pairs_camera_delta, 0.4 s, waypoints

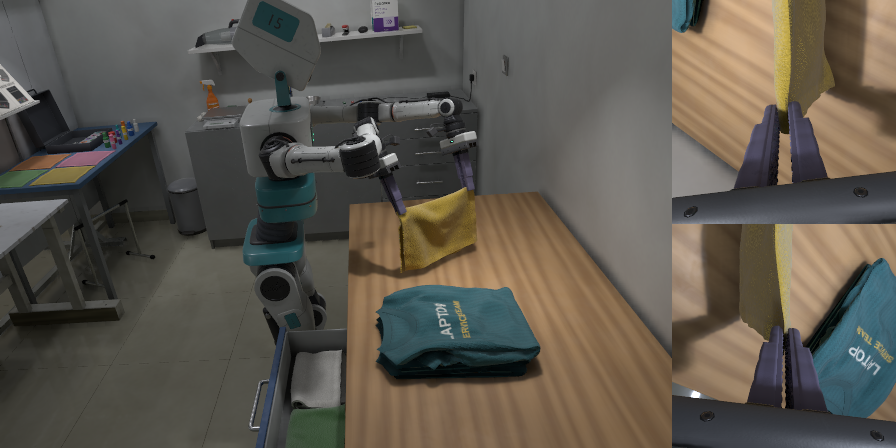R 192 -41 1554, 40 91 12, 38 -5 -92, 4. L 420 -117 1661, 23 97 4, -42 7 90, 11. Base. Camera 1697, -9 -89 -44

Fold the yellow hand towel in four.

R: position x=-14 y=+18 z=+45 rotation rx=+0.4 ry=-0.2 rz=+0.3 grip=-4 | L: position x=-15 y=+18 z=+45 rotation rx=+1.2 ry=+0.1 rz=-0.6 grip=-5
